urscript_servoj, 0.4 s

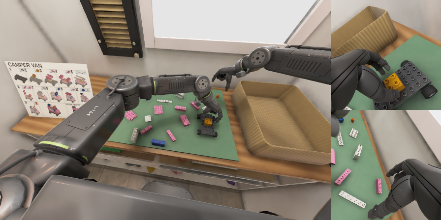R joints -65 137 55 85 115 -39 -8, 616 -196 180, 0 0 -100, 77 64 0, 52, tips 13 -5 105, 13 83 105, 5 37 62, -9 34 56, -18 33 50. L joints 82 1 -95 66 116 -56 -36, 465 -164 78, -20 1 -98, 8 100 -1, 41, tips 14 -11 104, 21 -66 105, 4 -65 105, -9 -34 52, -18 -33 47. Torso joints 674. Base. Head 8 51. Camera 130 10 537, 62 9 -78, 15 -99 0
servoj([-1.1294, 2.3897, 0.9641, 1.4873, 2.0116, -0.6765, -0.1473]) # right
rq_move(91) # right
set_thumb([0.013, -0.005, 0.105]) # right
set_index([0.013, 0.083, 0.105]) # right
set_middle([0.005, 0.037, 0.062]) # right
set_ring([-0.009, 0.034, 0.056]) # right
set_little([-0.018, 0.033, 0.050]) # right
servoj([1.4377, 0.0104, -1.6540, 1.1605, 2.0165, -0.9718, -0.6244]) # left
rq_move(124) # left
set_thumb([0.014, -0.011, 0.104]) # left
set_index([0.021, -0.066, 0.105]) # left
set_middle([0.004, -0.065, 0.105]) # left
set_ring([-0.009, -0.034, 0.052]) # left
set_little([-0.018, -0.033, 0.047]) # left
set_torso([0.674])
set_base([0.000, 0.000, 0.0000])
set_head([0.1481, 0.8949])

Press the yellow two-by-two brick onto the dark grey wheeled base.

servoj([-1.1294, 2.3908, 0.9637, 1.4872, 2.0111, -0.6762, -0.1461]) # right
set_middle([0.005, 0.037, 0.063]) # right
set_little([-0.018, 0.032, 0.050]) # right
servoj([1.4527, -0.0439, -1.6593, 1.1268, 1.9938, -0.9429, -0.5221]) # left
rq_move(127) # left
set_thumb([0.013, -0.012, 0.104]) # left
set_index([0.021, -0.065, 0.105]) # left
set_middle([0.005, -0.065, 0.105]) # left
set_ring([-0.009, -0.034, 0.054]) # left
set_little([-0.018, -0.034, 0.048]) # left
set_base([0.000, 0.000, -0.0001])
set_head([0.1463, 0.8947])
